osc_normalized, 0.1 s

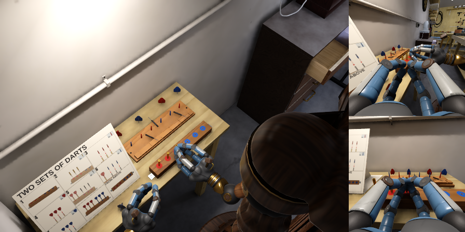R 505 35 79, 100 5 5, 7 -69 -72, 2, tips 0 -11 178, 11 0 178, 1 11 178, -11 -1 178. L 445 247 110, 43 -90 -2, -63 -31 71, 13, tips 0 16 179, 16 0 179, 0 -17 179, -16 0 179. Base. Camera 46 575 1431, 37 -40 -84, -70 -71 3

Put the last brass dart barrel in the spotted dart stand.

[0.000, 0.000, 0.000, 0.000, 0.000, 0.000, 0.91, 0.000, -0.028, 0.013, 0.041, 0.000, 0.018, 0.000, 0.038, 0.018, -0.041, 0.000, 0.019, 0.000, 0.000, 0.000, 0.000, 0.000, 0.000, 0.87, 0.000, 0.000, 0.000, 0.000, 0.000, 0.000, 0.000, 0.000, 0.000, 0.000, 0.000, 0.000, 0.000, 0.000, 0.000]
